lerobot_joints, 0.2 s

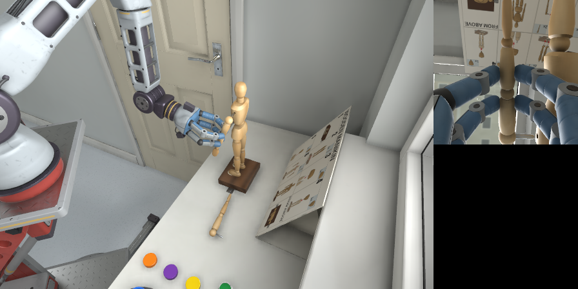R joints -33 55 130 -109 72 89, 676 56 254, 73 -60 -33, 61 79 -10, 10, tips 18 -11 146, 18 15 146, -18 15 146, -18 -13 146. Torso joints 565. Base. Camera 557 -535 774, 13 73 -67, 97 -23 -7
{"j1.pos": -33.4, "j2.pos": 55.1, "j3.pos": 130.1, "j4.pos": -108.7, "j5.pos": 72.1, "j6.pos": 89.2, "grip.pos": 8, "thumb_x.pos": 18.3, "thumb_y.pos": -11.3, "thumb_z.pos": 146.4, "index_x.pos": 18.4, "index_y.pos": 15.0, "index_z.pos": 146.3, "middle_x.pos": -18.4, "middle_y.pos": 15.2, "middle_z.pos": 146.3, "ring_x.pos": -18.4, "ring_y.pos": -13.0, "ring_z.pos": 146.4, "t1.pos": 565.0, "forward.pos": 0.0, "left.pos": 0.0, "turn_left.pos": 0.0}

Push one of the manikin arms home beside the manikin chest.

{"j1.pos": -33.5, "j2.pos": 55.2, "j3.pos": 129.8, "j4.pos": -108.3, "j5.pos": 72.2, "j6.pos": 88.9, "grip.pos": 0, "thumb_x.pos": 18.3, "thumb_y.pos": 1.8, "thumb_z.pos": 140.3, "index_x.pos": 18.4, "index_y.pos": -6.1, "index_z.pos": 136.8, "middle_x.pos": -18.4, "middle_y.pos": -6.0, "middle_z.pos": 136.9, "ring_x.pos": -18.4, "ring_y.pos": 7.0, "ring_z.pos": 137.3, "t1.pos": 565.0, "forward.pos": 0.0, "left.pos": 0.0, "turn_left.pos": 0.0}
